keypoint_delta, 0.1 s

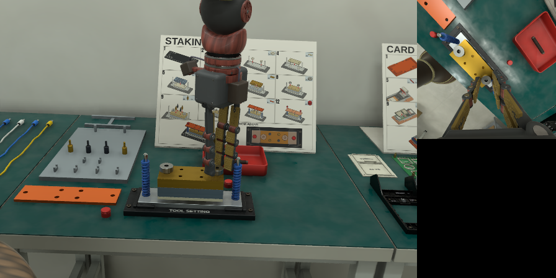R 31 345 709, 0 100 0, 63 0 77, 30. Camera 1246, 2 39 92, 100 -4 0

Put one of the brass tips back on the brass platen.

R500498499494500494504500506
